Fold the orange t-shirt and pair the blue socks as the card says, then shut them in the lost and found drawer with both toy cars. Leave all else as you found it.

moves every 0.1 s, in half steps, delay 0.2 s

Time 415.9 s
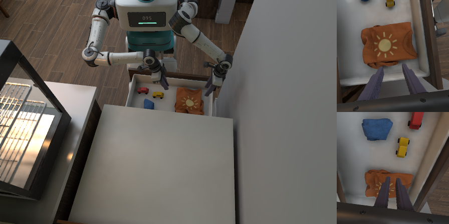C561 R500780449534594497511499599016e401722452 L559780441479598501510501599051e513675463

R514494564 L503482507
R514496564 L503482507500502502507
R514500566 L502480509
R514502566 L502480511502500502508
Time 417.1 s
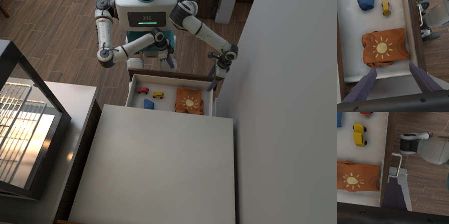C561 R508780487535594496511500599000e420724453 L560767446476597502511500599091e513668467

R502540502 L503490505e507488507
R500540500 L501494504e501494504
R500534500 L502496502
R500524500
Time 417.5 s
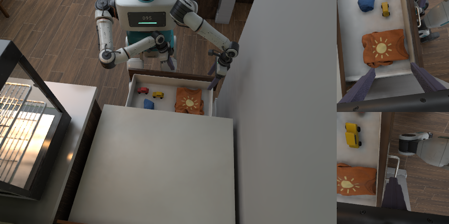C561 R509787488534594497511500599000e420728454 L561764447476597502511500599099e514665469

R500512500 L500498500
R500504500
L500500500
hold
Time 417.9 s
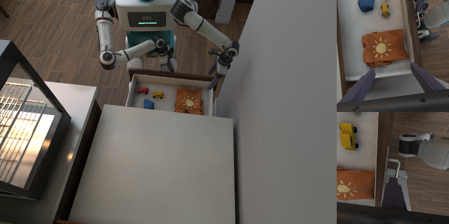C561 R509793488535594497511500599000e420731455 L561764447476597502511500599099e514665469

hold
R498500498
R499500496
R499500494
R500500490
R498500487500500502500
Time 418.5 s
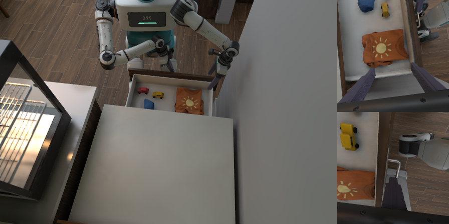C561 R509793488535594497511500599000e419731455 L561764447476597502511500599099e514665469

R499500486498500502500
R499500486
R497500483496500499500
R497500475494502501500
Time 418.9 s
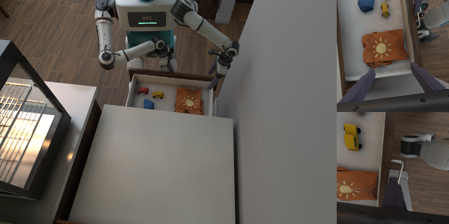C561 R509793485534594496511501599000e418730454 L561764447476597502511500599099e514665469

R497500465491504502500
R495500452487504502500
R492500444485504501500
R493500440483504503500
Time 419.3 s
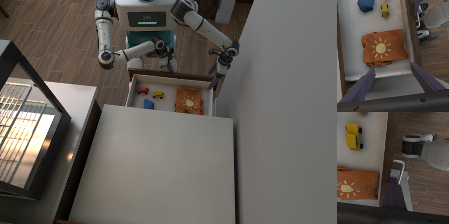C561 R509793485534594495510501599000e418730454 L561764447476597502511501599099e514665469

R493500438483504503500
R492498435481506503500
R492498433479506502500
R493498431479506502500
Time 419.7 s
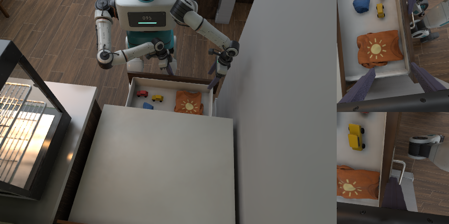C561 R508793477533594489511508599000e416728453 L561764447476597502511501599099e514665469

R493498429479506502500
R491498427479506502500
R491496427477504504500
R493496428477504504500
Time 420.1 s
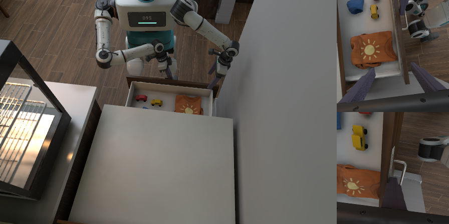C561 R507793469532593481513516598000e416726453 L561764447476597502511501599099e514665469

R493496429479506502500
R493496429479506502500
R493494429479504502500
R493494429479504502500
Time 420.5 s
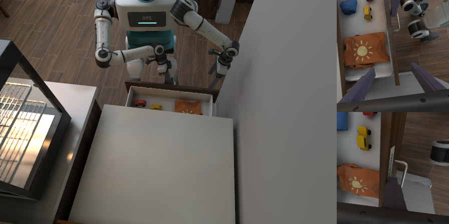C561 R505793458530591470515527595000e415724452 L561764447476597502511501599099e514665469

R493494428479504502500e499480496
R493494429481504503500e499480496
R493494429481506503500e498490498
R493492429479506502500
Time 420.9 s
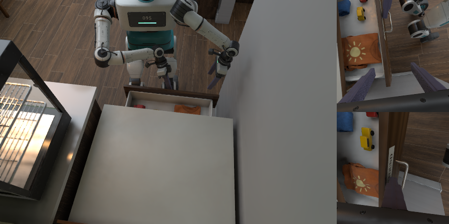C561 R505794450528588462515535593000e415722452 L561764447476597502511501599099e514665469

R495492430479504502500
R495492432479504502500
R495492432479504502500
R494490434481504503500
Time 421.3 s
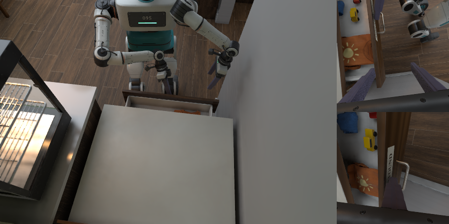C561 R503794439526585454517543589000e415721452 L561764447476597502511501599099e514665469

R494490434482502501500
R496490436482502501500
R496490436484504501500
R495490438486504501500
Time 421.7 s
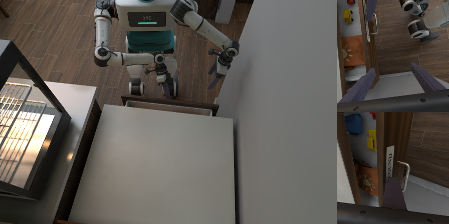C561 R502794432524582448517549585000e415721452 L561764447476597502511501599099e514665469

R495490438484502501500
R495488438484502501500
R497488440484502501500
R498488449
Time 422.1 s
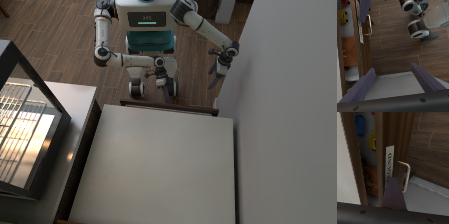C561 R501794423522578442518555581000e415721452 L561764447476597502511501599099e514665469

R498488457487500502500
hold
hold
hold
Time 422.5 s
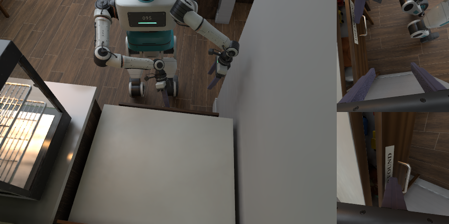C561 R501794418521577440518558580000e415721452 L561764447476597502511501599099e514665469

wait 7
R501488474
R501488472
R500488467
R500488467
R498488465
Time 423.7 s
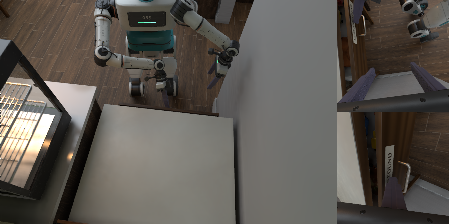C561 R501794417521576439517558579000e415721452 L561764447476597502511501599099e514665469

R499488463
R499488463
R499488463
R500488465
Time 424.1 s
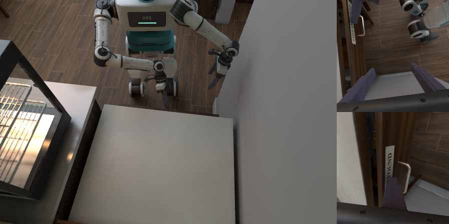C561 R501794415521577439517558579000e415721452 L561764447476597502511501599099e514665469

R501488464
R500488465
R500488465
R500488465
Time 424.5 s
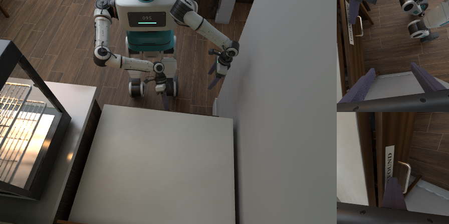C561 R500794413521577439517558579000e415720452 L561764447476597502511501599099e514665469

R499488463
R500488465
R500488467
R500488467
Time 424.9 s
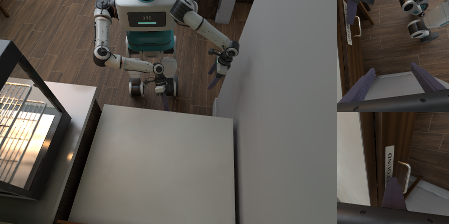C561 R500794410521577439517558579000e414720452 L561764447476597502511501599099e514665469

R500488467
R500488469
R500488469
R500488469
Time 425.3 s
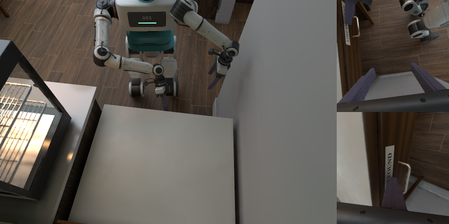C561 R500794408521576439517559579000e414720452 L561764447476597502511501599099e514665469

R500488469
R501488472
R501488472
R501488472
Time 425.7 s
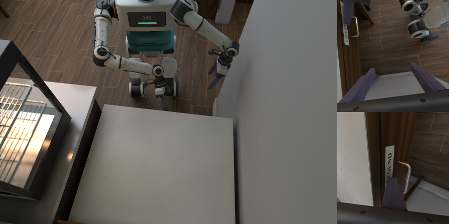C561 R500794407521576439517559579000e414720452 L561764447476597502511500599099e514665469

R502488470
R500488467
R500488465
hold
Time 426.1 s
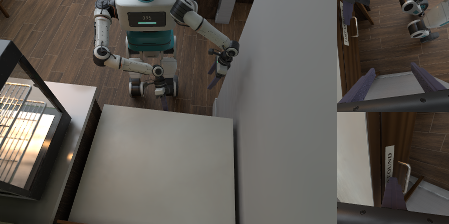C561 R500794407521577439517558579000e414720452 L561764447476597502511501599099e514665469

R500502498500500500500
hold
R500502498
hold
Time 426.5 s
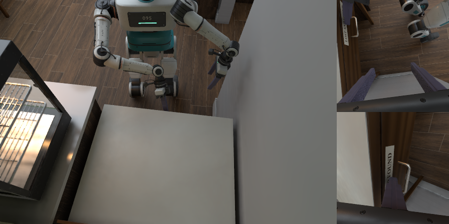C561 R500794407520578440518557580000e414720452 L561764447476597502511500599099e514665469

hold
R500500498
R500498502
R501494514
R503490529500498498510
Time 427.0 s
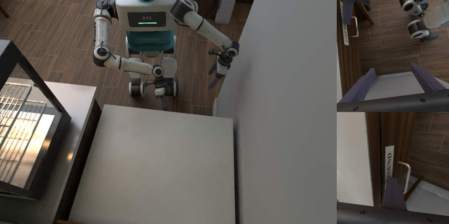C561 R500795407520577440518558580000e414720452 L561764447476597502511500599099e514665469

R500482545501498496506
R494476554503498496513
R490472555509498496500
R486472554515498497517
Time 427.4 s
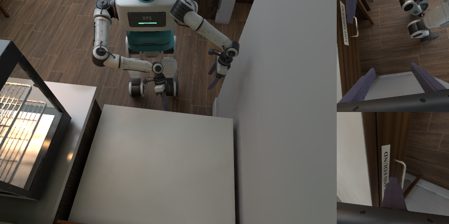C561 R500792413522577440518557580000e412720451 L561764447476597502511500599099e514665469

R482472554517496497500
R478472553516496499522e470474498
R476472552514498499500
R476472552514498499522
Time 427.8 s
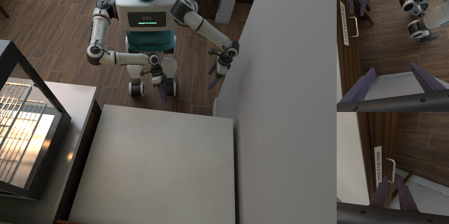C561 R497786425526581447517550585027e406716451 L561764447476597502511500599099e514665469

R474474552514498499500
R472472550514498499522
R470474549514498499500
R471476547514498499510
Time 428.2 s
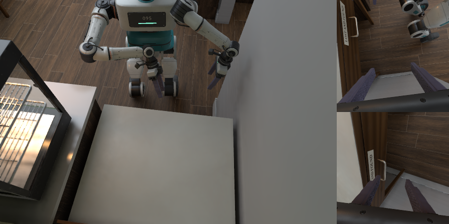C561 R491780436528586457516540590069e399712451 L561764447476597502511500599099e514665469

R477482536511498498500
R483488523506498499500
R492494511
R499498504502500500500
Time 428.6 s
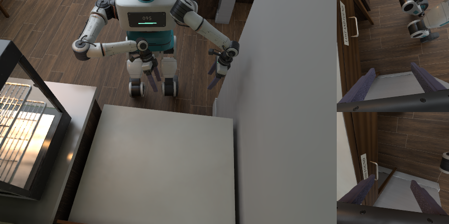C561 R484774447530589466515530594100e391710453 L561764447476597502511500599099e514665469

hold
hold
hold
hold
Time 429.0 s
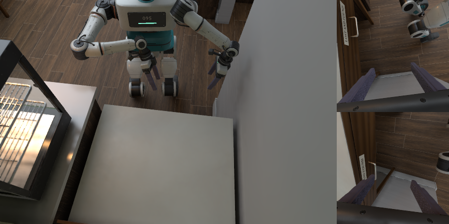C561 R484774448530590467515529594100e391709453 L561764447476597502511500599099e514665469

hold
hold
hold
hold
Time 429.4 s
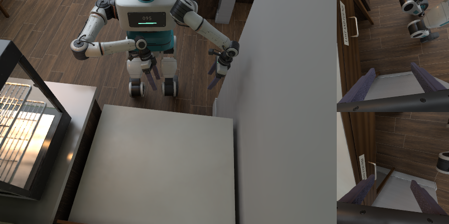C561 R484774448530590467515529594100e391709453 L561764447476597502511500599099e514665469

hold
hold
hold
hold
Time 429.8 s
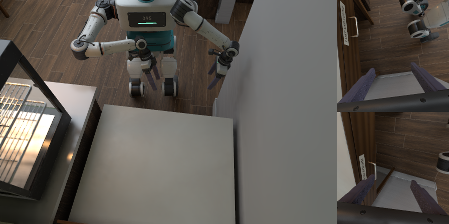C561 R484774448530590467515529594100e391709453 L561764447476597502511500599099e514665469

done
